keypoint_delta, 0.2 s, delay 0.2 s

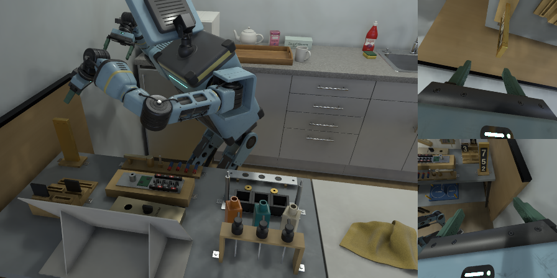R -464 472 1507, -27 64 -72, -96 -24 15, 110. L -533 511 1092, -64 76 11, -17 0 -99, 70. Base. Camera 816, 0 55 84, 100 -1 0

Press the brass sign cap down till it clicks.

R500500500 L503496502501500501502500500 B500500500
